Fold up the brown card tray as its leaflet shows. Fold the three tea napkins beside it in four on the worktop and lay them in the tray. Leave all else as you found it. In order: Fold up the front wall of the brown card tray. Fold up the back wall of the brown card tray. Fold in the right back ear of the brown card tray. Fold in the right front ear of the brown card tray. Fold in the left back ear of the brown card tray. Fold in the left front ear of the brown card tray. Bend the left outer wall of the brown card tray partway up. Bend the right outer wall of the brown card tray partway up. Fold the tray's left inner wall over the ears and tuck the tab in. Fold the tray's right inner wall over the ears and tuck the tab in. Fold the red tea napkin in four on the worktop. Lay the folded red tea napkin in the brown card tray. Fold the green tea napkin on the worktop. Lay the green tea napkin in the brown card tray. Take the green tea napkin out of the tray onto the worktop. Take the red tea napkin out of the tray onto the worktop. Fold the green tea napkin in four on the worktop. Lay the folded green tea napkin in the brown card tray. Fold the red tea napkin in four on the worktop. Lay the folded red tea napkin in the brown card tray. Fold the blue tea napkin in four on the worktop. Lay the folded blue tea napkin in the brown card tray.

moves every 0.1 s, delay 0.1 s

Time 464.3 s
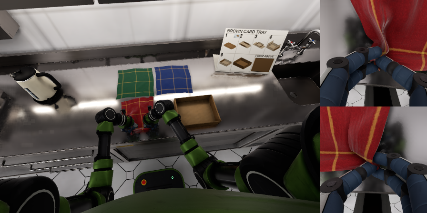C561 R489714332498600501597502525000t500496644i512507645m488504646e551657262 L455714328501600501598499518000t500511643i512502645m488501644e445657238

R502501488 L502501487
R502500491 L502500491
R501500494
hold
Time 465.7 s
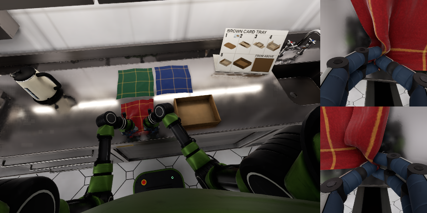C561 R489714328500600500597500525000t500496644i512507645m488503646e552657259 L456715324500600500598500518000t500511643i512502645m488501644e446657234

L500500499
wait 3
L500501499
hold
L500502499
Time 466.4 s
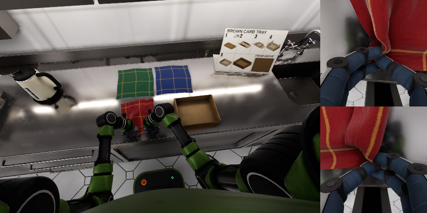C561 R489714328500600500597500525000t500496644i512507645m488503646e552657259 L456715324500600500598500518000t500511643i512502645m488501644e446657234

L500502499
L498503499
hold
hold
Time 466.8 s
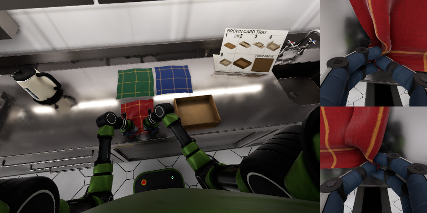C561 R489714328500600500597500525000t500496644i512507645m488503646e552657259 L456716324500600500598500518000t500511643i512502645m488502644e446657234

L499501498
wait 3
L499501498t500485492i500509493m500508494
L497501498t500506500i500485501m500485501
L496501498t500524503i500467502m500465503
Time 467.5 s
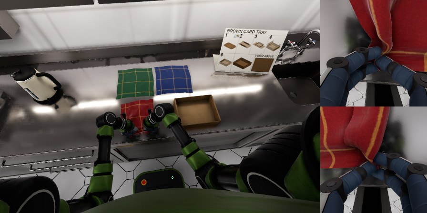C561 R489714328500600500597500525000t500496644i512507645m488503646e552657259 L455716324500600501598500518000t500511642i512502645m488501644e446657234

L495501498t500529504i500462502m500467503
L495501498t500527502i500463501m500468501
L495502498t500520500i500472499m500475500
L495502498t500516499i500489499m500480499
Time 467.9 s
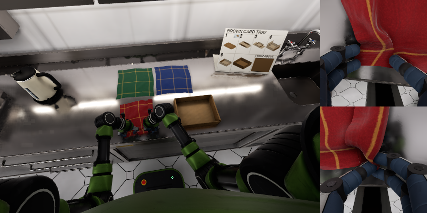C561 R489714328500600500597500525000t500497644i512507645m488503646e552657259 L454716323500600501598500518048t500534645i512467646m488471646e446657234

L495502498t500509500i500500501m500491500
L495501498t500504500i500506501m500496500
L496501498t500499501i500506501m500500501
L496501498t500496501i500506501m500506501
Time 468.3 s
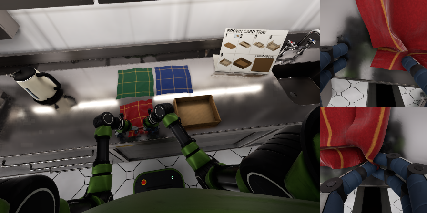C561 R489714328500600500597500525000t500497644i512507645m488503646e552657259 L452716323500600500598500518076t500549645i512458646m488454646e446657234

L496501498t500494501m500507501
L495502498t500493500m500507500
L495502498t500493500i500503500m500506500
L495501498t500494500
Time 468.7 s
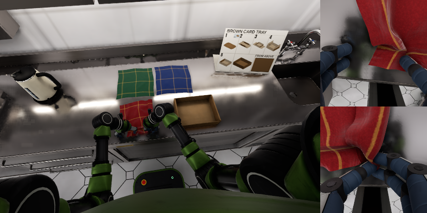C561 R489714328500600500597500525000t500497644i512507645m488503646e552657259 L451716323500600501598500518067t500545646i512463647m488459647e446657234

L495501498t500495500m500503500
L495501499t500496500i500499500
L495501499t500496500i500498500
L495501498
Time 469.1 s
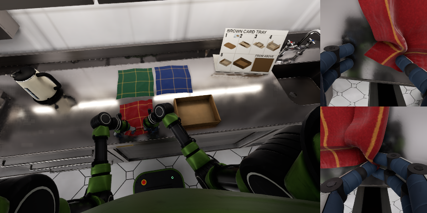C561 R489714328500600500597500525000t500497644i512507645m488503646e552657259 L449716323500600501598500518058t500540645i512465646m488464646e446657234

L495501498i500497501m500499501
L495501498
L495501498i500497501m500498501
Li500497500m500497500
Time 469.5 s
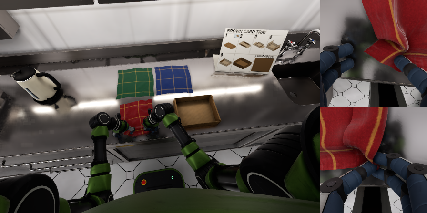C561 R489714328500600500597500525000t500496644i512507645m488504646e552657259 L448716322500600500598500518056t500538645i512464647m488465647e446657234

Lt500499500i500497500
Li500497500m500496500
Lt500500501
hold
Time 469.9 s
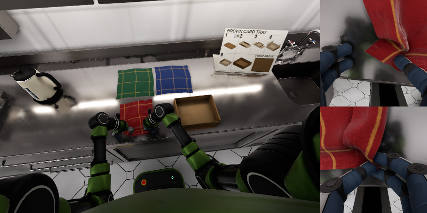C561 R489714328500600500597500525000t500497644i512507645m488504646e552657259 L447716322500600500598500518059t500538645i512462647m488463647e446657234

hold
Li500501500m500501500
hold
Lt500500499
hold
Li500501500
